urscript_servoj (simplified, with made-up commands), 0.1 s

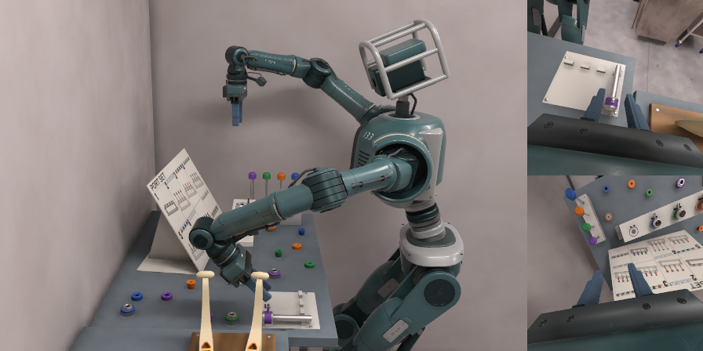R joints 127 18 -113 58 -55 101 -143, 539 -142 1140, -1 0 -100, 0 100 0, 45. L joints 100 58 -128 71 -62 106 -166, 355 447 850, -69 -11 -72, -15 99 -1, 36. Torso joints 335. Base. Camera 189 1678 1525, 14 -95 -29, -99 -15 2
right: servoj([2.2106, 0.3062, -1.9664, 1.0174, -0.9576, 1.7566, -2.4969])
right: rq_move(151)
left: servoj([1.7401, 1.0183, -2.2403, 1.2362, -1.0848, 1.8562, -2.8949])
left: rq_move(173)
set_torso([0.335])
set_base([0.000, 0.000, 0.0000])

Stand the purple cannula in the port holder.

right: servoj([2.2081, 0.3078, -1.9674, 1.0219, -0.9583, 1.7526, -2.4952])
left: servoj([1.6768, 1.0197, -2.1798, 1.2230, -1.1189, 1.8526, -2.8891])
set_torso([0.337])
